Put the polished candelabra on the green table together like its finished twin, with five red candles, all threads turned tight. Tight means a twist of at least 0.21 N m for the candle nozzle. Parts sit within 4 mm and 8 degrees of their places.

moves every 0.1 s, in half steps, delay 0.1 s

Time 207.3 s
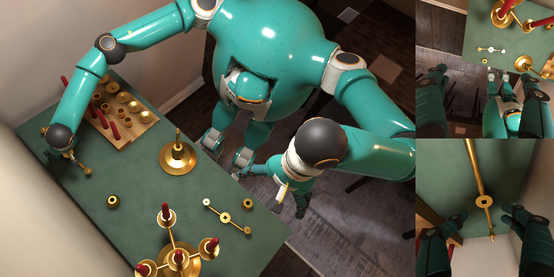C561 R395739358470592524426494433058t500462645i512537647m488537647e444660408 L551643294500600500414500552126t500575645i512426647m488426647e616618307

R498524506500498497500t500503500
R497532503t500505499i500495499m500496499
R499534502t500501500i500499500m500499500
R500534500t500499500
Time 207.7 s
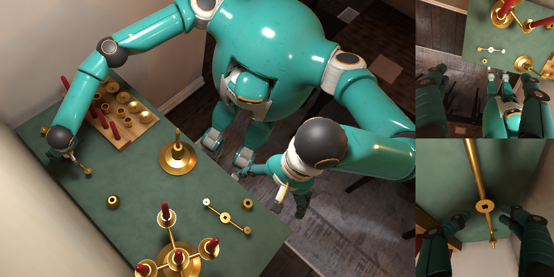C561 R395745359472593524427495432049t500467645i512533646m488533646e445664406 L551643294500600500414500552126t500575645i512426647m488426647e616618307

R500526500
R501514498
R500504500
hold
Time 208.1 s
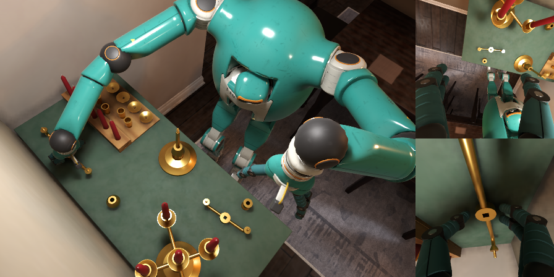C561 R395748359471593524427495432052t500465645i512534647m488534647e447667405 L551643294500600500414500552126t500575645i512426647m488426647e616618307

hold
Rt500505500i500495500m500495500
hold
Ri500495500m500495500
Rt500504500i500495500m500495500
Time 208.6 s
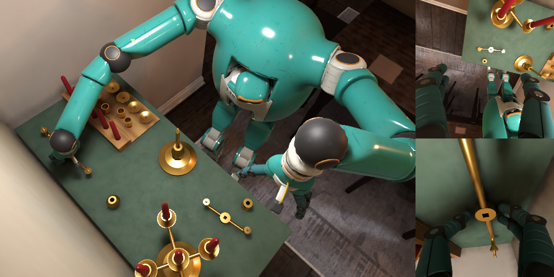C561 R395748359471593524427494432044t500469645i512532647m488529647e446667405 L551643294500600500414500552126t500575645i512426647m488426647e616618307

Rt500505500i500495500m500495500
Ri500495500m500495500
Rt500504500i500495500m500495500
Rt500504500i500495500m500495500
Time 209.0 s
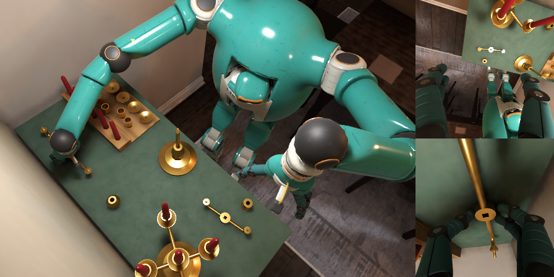C561 R395748359471593524427494432035t500474645i512529647m488524647e446667405 L551643294500600500414500552126t500575645i512426647m488426647e616618307

Rt500499500i500494500m500500499
Rt500499500m500501500
Ri500494500
Ri500494500
Ri500494500
Ri500494500
Ri500493499
Ri500498499m500499500
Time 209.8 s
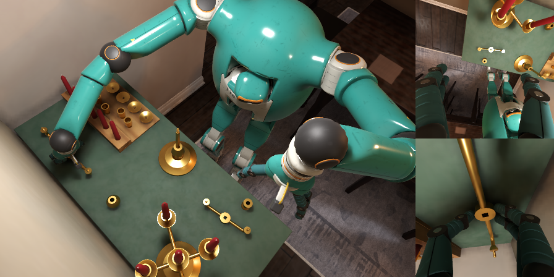C561 R395748359471593524427494432034t500473645i512524647m488525647e446666405 L551643294500600500414500552126t500575645i512426647m488426647e616618307

Rt500509498i500492497m500492498
Rt500517495i500486496m500486496
R502500501t500521492i500481494m500483494
R502488501
R500474500t500520492i500481494m500484495
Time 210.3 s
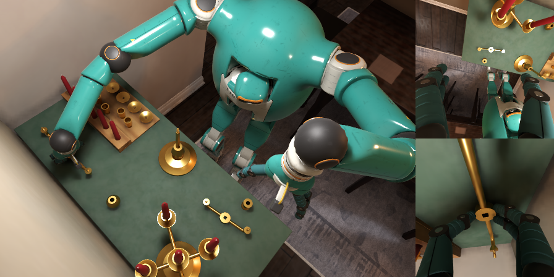C561 R395748359471593524427495432027t500477645i512523647m488519645e446666406 L551643294500600500414500552126t500575645i512426647m488426647e616618307

R497464500t500520492i500480493m500488497
R500466500
R501476498
hold
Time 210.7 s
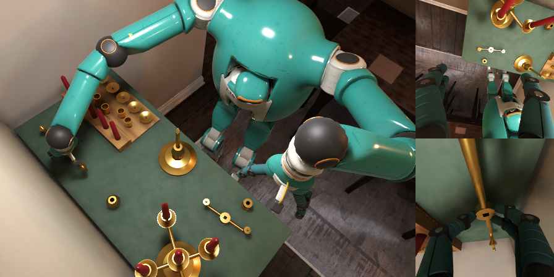C561 R395742359471593524427495432027t500477645i512523647m488519646e444662407 L551643294500600500414500552126t500575645i512426647m488426647e616618307

hold
R504494501
R523478501
R544460498502502501500
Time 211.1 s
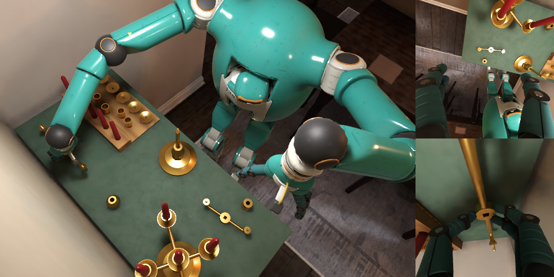C561 R397740359471593524427495432027t500477645i512523647m488519646e443660409 L551643294500600500414500552126t500575645i512426647m488426647e616618307

R566446496
R581440497
R588436498
R591436498500502500500e493454512
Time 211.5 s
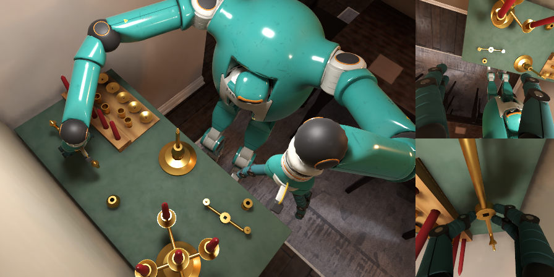C561 R413727358471592525426494433027t500477644i512523647m488519646e439651415 L551643294500600500414500552126t500575645i512426647m488426647e616618307

R591438498
R589438499502502501500
R591440498
R591440498
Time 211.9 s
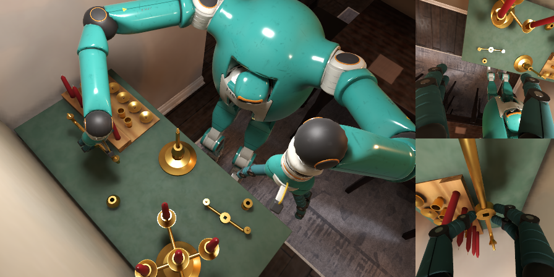C561 R430716358469592525426493433027t500477644i512523647m488519646e439644416 L551643294500600500414500552126t500575645i512426647m488426647e616618307

R592440499
R592442502502500501500
R594442503e517460473
R594444503502500501500e525448467
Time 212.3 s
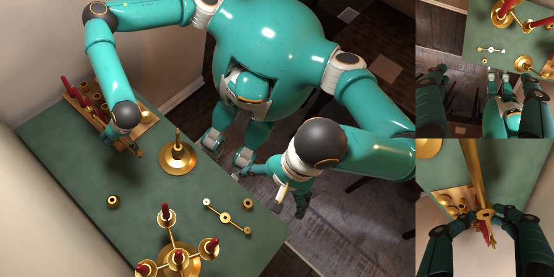C561 R453702358469592525426493433027t500477644i512523647m488519646e441636411 L551643294500600500414500552126t500575645i512426647m488426647e616618307

R594446503502502501500e531440463
R597450506502502501500e536438460
R599454507502502501500e542440459
R599454507500500503500e547442459
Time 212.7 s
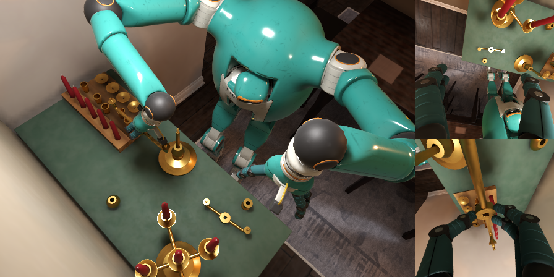C561 R474691359467591526426492434027t500477644i512523647m488519646e449623403 L551643294500600500414500552126t500575645i512426647m488426647e616618307

R600462511502500504500e556444455
R598474514503502503500e554462454
R581486513502502504500
R559500510500502506500
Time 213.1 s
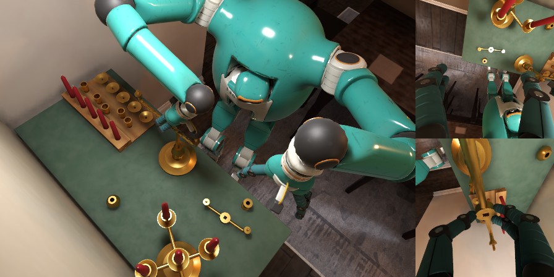C561 R494686362464589527426490434027t500477644i512523647m488519646e460615394 L551643294500600500414500552126t500575645i512426647m488426647e616618308

R532502506
hold
hold
hold
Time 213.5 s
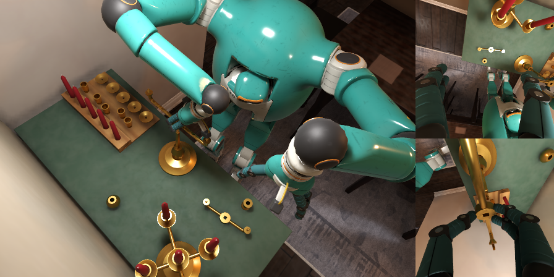C561 R498686363463589527426489434027t500477644i512523647m488519646e462615391 L551643294500600500414500552126t500575645i512426647m488426647e616618307

hold
R501500496502500501500
R502500491502500504500
R505502488502500504500
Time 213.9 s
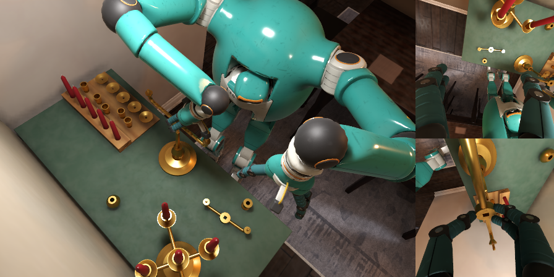C561 R498686362462588528426489434027t500477644i512523647m488519646e463615390 L551643294500600500414500552126t500575645i512426647m488426647e616618307

R505500488502500504500
R503500490502500504500t500519493i500479492m500489496e515496489
R503500490e518488491
R502504491500500503500e514490493
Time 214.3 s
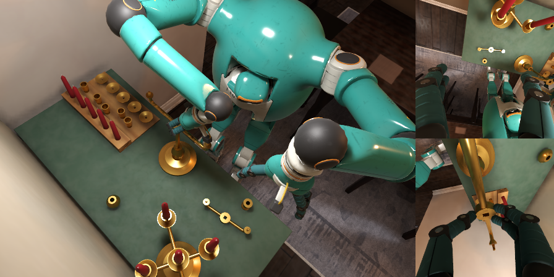C561 R499687360460587529426488434027t500477645i512523647m488519646e466615388 L551643294500600500414500552126t500575645i512426647m488426647e616618307

R501506496e511490496
R500510500e505498497
R500506500e504498498
R502510501e503502497
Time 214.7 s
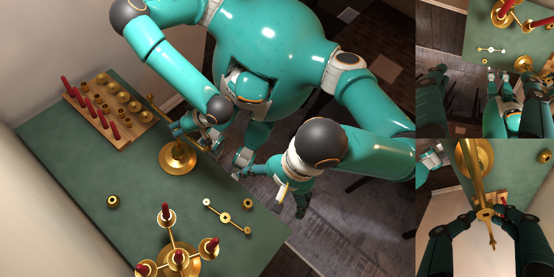C561 R499689359459586529426487434027t500477645i512523647m488519646e468614387 L551643294500600500414500552126t500575645i512426647m488426647e616618307

R500508500
R500508500
R502510501
R503510500
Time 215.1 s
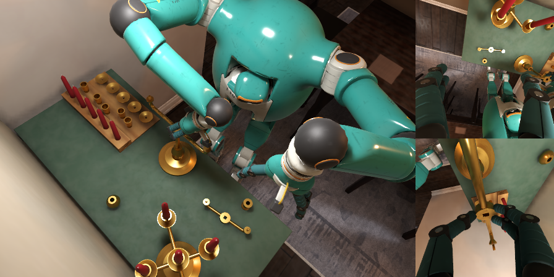C561 R499692359459586529426487434027t500477645i512523647m488519646e468615386 L551643294500600500414500552126t500575645i512426647m488426647e616618307

R501508498
R500508500
R500510500
R500510500
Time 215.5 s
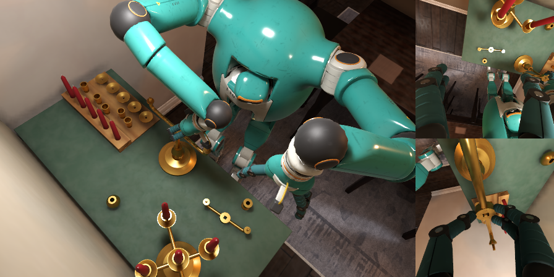C561 R499694359459586529426487434027t500477645i512523647m488519646e468616386 L551643294500600500414500552126t500575645i512426647m488426647e616618307

R500508500
R502508501
R502506501
R501502498
